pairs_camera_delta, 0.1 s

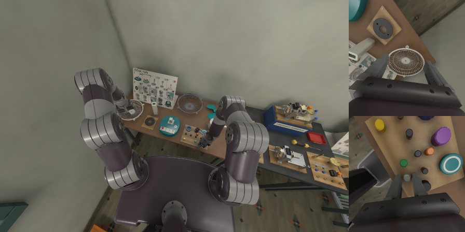R 202 215 904, -15 46 88, 56 -69 45, 30. L -334 -28 857, -7 38 92, -93 30 -19, 94. Base. Camera 900, 0 -55 -84

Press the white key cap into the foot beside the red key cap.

R: position x=+0 y=+0 z=+0 rotation rx=-0.1 ry=+0.0 rz=+0.0 grip=-30 | L: position x=+0 y=+0 z=+0 | base forward=+0 left=+0 turn_left=+0.0
